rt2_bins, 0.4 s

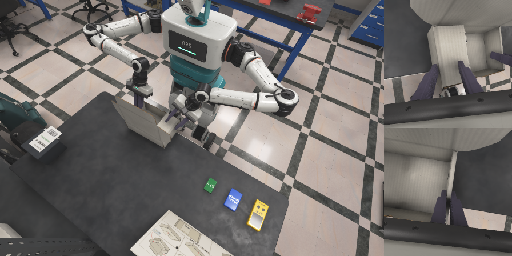R 421 -128 45, 34 0 -94, 1 -100 1, 9. L 413 86 86, 26 -42 -87, 0 -90 44, 49. Base. Camera 809 375 847, -48 -22 -85, -50 86 6

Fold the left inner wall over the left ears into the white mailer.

0 128 128 128 128 128 128 255 132 126 108 214 121 129 175 128 128 128
